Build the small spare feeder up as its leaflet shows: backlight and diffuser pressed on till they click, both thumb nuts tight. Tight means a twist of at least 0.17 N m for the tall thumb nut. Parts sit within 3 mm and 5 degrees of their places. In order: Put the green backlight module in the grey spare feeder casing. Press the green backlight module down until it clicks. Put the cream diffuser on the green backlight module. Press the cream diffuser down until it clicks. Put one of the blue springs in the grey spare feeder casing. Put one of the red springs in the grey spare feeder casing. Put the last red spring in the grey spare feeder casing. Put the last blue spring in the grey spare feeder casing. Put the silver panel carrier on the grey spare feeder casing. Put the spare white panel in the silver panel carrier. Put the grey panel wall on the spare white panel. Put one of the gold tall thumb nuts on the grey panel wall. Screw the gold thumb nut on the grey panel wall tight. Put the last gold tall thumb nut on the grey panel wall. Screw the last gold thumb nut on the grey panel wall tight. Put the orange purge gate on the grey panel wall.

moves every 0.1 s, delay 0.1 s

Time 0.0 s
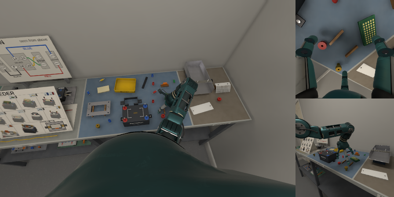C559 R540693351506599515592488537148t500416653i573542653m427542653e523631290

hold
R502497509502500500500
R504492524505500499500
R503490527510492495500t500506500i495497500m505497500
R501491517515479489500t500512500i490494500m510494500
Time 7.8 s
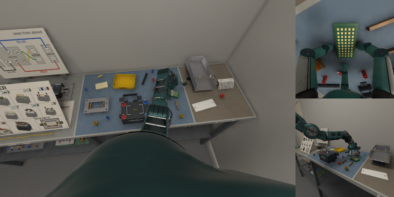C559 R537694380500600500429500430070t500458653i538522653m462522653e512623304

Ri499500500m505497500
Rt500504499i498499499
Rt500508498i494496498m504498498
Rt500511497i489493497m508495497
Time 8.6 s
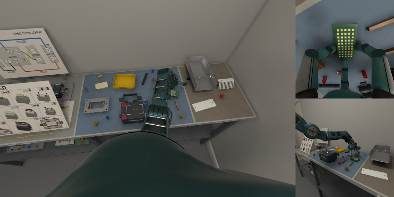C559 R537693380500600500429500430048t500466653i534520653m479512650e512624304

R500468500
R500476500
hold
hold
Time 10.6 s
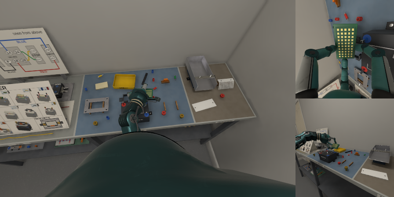C559 R490660354497573569447557437047t500466653i534519653m480512649e501647243

R476503480465495495500i486494496
R480506482465495494500i486494496
R483508484466496493500i486494496
R487516487472497494500i486494496
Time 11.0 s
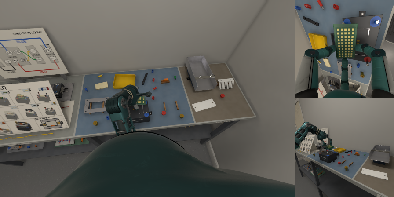C559 R480662344499596529455525414047t500466653i534519653m480512649e494646260

R491527491481498496500i486494496
R496526494490499498500i486494496
R499513497i486495496
Ri486495496
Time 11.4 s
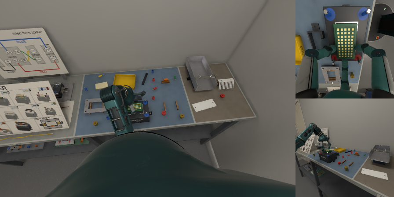C559 R476671339505600500459502409047t500466653i534519653m480512649e490643269

Ri486495496
Ri486495496
Ri486495496
Ri486495496
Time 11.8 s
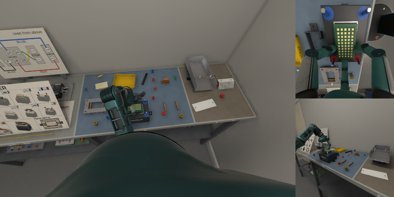C559 R476672339505600499459501409047t500466653i534519652m480512649e490643269

R500499500i486495496
Ri486495496
Ri486495496
Ri486495496
Ri486495496
Ri486495496
R501502499501500503500i486495496
R502504499501500506500i486495496
R502505499i486495496
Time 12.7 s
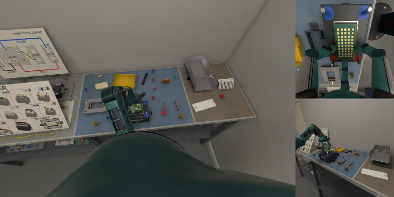C559 R476672339502600500459501409047t500466653i534519652m480512649e491644268

R501504500t500506498i490497498
R500502500t500502500i497499500
Rt500499500i501500500m499500500
Rt500499500i501501500m498501500
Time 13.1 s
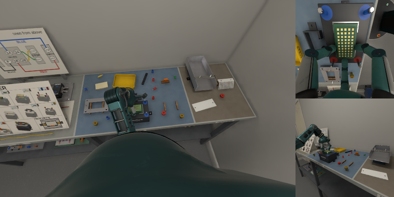C559 R476674339499600500459500409049t500465653i534520653m480512649e492644267

Rt500498499i501501499
Ri502501499m497502500
Rt500494500i505503500m492505501
Rt500493500i506503500m486508502
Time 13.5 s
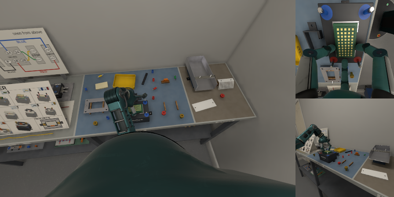C559 R476674339500600500459500409054t500462652i537521652m477513649e492644267

Ri503502500m487507502
Ri499500500m491505502
Ri498499500
Ri498499500
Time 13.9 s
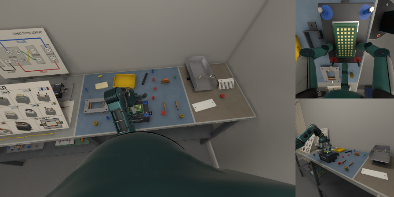C559 R476674339500600500459500409072t500456652i540523652m464521652e492644267

hold
Ri499499500
hold
R500499500
R500493500
R502487500t500503500i497498500m503498500
R508489501t500509500i492496500m508496500
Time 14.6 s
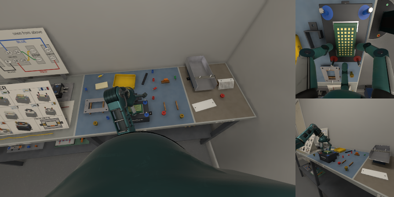C559 R476672339500600500459500409071t500456652i538522652m463521652e492644268

R515495501t500512500i490494500m510494500
R518499501500500500500t500512500i490494500m510494500
R517499501t500512500i490494500m510494500
R510499501t500501500i498499500m502499500
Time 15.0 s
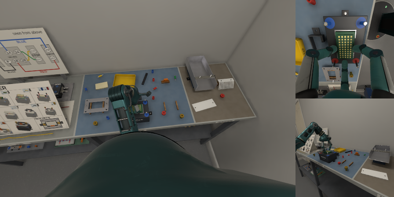C559 R482670339499600500459500409045t500470652i528516652m474515652e493644268

Rt500508497i489494496m511494496
R500500500t500503500i498499500m502499500
Ri497498501m503498501
Rt500501502i499499502m501499502
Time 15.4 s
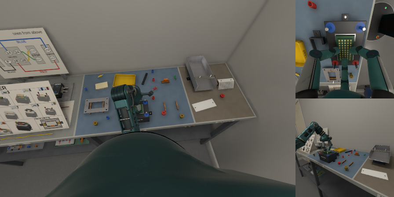C559 R484670339500600500459500409030t500476652i521512651m480511651e494644268

Rt500503501i497498501
Rt500505498i494496497m506496497
Rt500513494i485491492m515491492
Rt500501500i500500501m499500500
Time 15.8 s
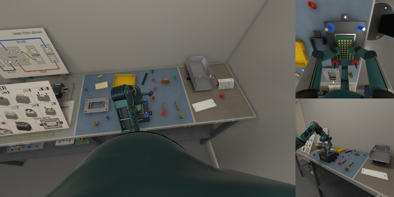C559 R484670339500600501459500409020t500481651i516509651m485509651e494644268

R500501500i504502503m495503503
R500504500t500494503
R500507500
R500508500
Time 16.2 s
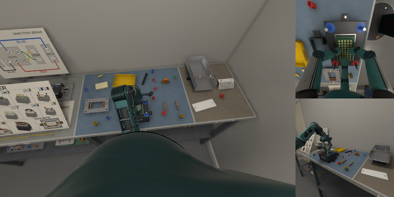C559 R484671339500600501459500409022t500480652i516510652m483510652e494644268

R500509500i501501500
R500509500
R500507500m499501501
R500501500t500499501i502501502
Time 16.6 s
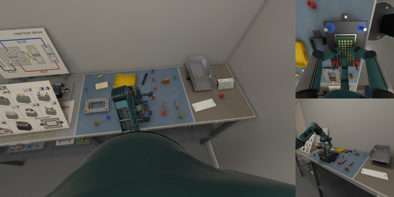C559 R484671340499600502459501409022t500480652i517510651m483510652e494644268

R498495500t500494501i506503502m494503501
R492494500t500487501i512507502m488507501
R486496498t500485500i514508500m486508500
R482499497t500485499i514508499m486508499
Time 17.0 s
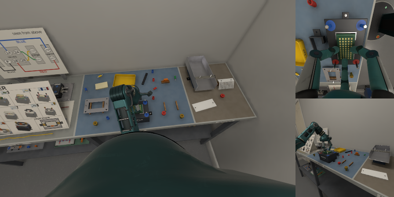C559 R482669339500600500459500409041t500471653i525514653m475514653e493644268

R483500498t500501499i500500499m500500499
R490501500t500501500i500500499m499500500
Rt500495500i504502500m496502500
R500500500t500490500i508505500m492505500
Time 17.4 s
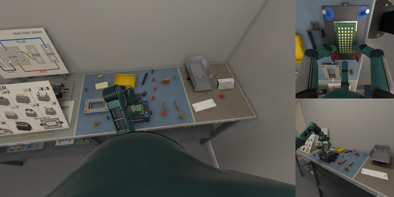C559 R477670339500600501459500409053t500465652i530518652m469518652e491644269

hold
hold
R500501500
R500506500
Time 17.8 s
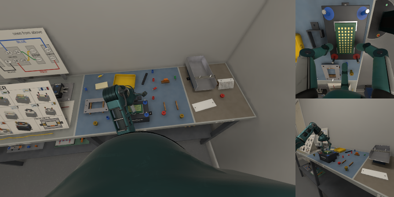C559 R476670339500600501459500409071t500456652i538522652m462522652e491644269

R500510500
R501512500
R500511500
R500507500
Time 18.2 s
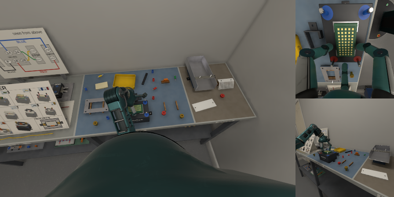C559 R477674339500600500459500409071t500456652i538522652m462522652e492644267

hold
hold
Rt500503500i497498500m503498500
Rt500509500i492496500m507496500
Rt500502500i499499500m501499500
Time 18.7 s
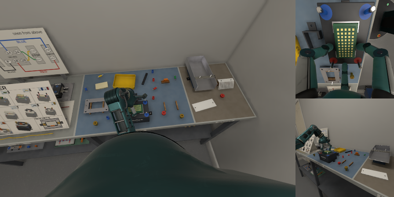C559 R476675339500600500459500409068t500458652i537521652m463521652e492644267

Rt500503499i495497499m505497499
Ri495497499
Rt500504499i493496498m505497499
Ri493496499m504498500
